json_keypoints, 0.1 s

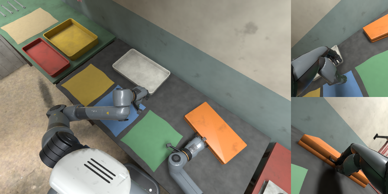R 501 -204 31, 59 -24 -77, 70 -31 64, 0, tips 17 37 124, 24 51 125, 6 53 124, -14 43 56. L 464 161 185, 1 0 -100, -100 6 -1, 49, tips 17 -14 124, 26 -79 125, 6 -79 125, -13 -40 67. Base. Camera 133 -75 977, 40 26 -88, 54 -84 0
{"right": {"points": [429.9, -174.8, 122.9, 493.7, -200.6, 24.2, 507.8, -206.8, 36.9], "thumb": [16.7, 37.0, 123.7], "index": [23.8, 51.1, 125.0], "middle": [5.6, 52.5, 123.7], "ring": [-13.6, 43.0, 56.2]}, "left": {"points": [461.9, 160.8, 305.5, 429.4, 162.6, 185.0, 498.0, 158.5, 186.0], "thumb": [16.6, -14.0, 123.7], "index": [26.5, -79.3, 125.1], "middle": [5.6, -79.2, 125.2], "ring": [-13.1, -39.9, 66.5]}, "base": [0.0, 0.0, 0.000]}

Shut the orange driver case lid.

{"right": {"points": [430.1, -174.8, 120.9, 493.8, -200.6, 22.1, 507.9, -206.8, 34.8], "thumb": [18.4, 47.6, 120.5], "index": [22.9, 42.4, 121.6], "middle": [5.6, 51.9, 123.4], "ring": [-13.4, 43.1, 56.2]}, "left": {"points": [461.9, 160.8, 305.2, 429.5, 162.6, 184.7, 497.9, 158.4, 185.7], "thumb": [16.7, -14.7, 123.6], "index": [26.3, -79.5, 125.1], "middle": [5.6, -78.5, 125.2], "ring": [-13.2, -39.9, 66.7]}, "base": [0.1, 0.0, 0.000]}
